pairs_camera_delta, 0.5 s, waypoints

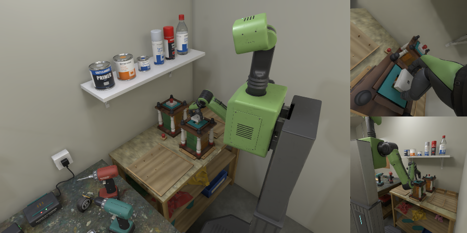R 141 5 1370, 29 69 66, -68 -34 65, 52, tips 15 12 124, 24 78 125, 7 79 126, -10 37 59. Base. Camera 1067, -5 -81 -58

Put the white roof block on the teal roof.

position x=+1 y=+11 z=+4 rotation rx=-0.6 ry=-0.7 rz=+0.1 grip=-15 thumb thumb_x=+2 thumb_y=+34 thumb_z=-8 index index_x=-2 index_y=-17 index_z=-3 middle middle_x=-1 middle_y=-17 middle_z=-4 ring ring_x=+0 ring_y=+0 ring_z=+0 | base forward=+0 left=+0 turn_left=+0.0
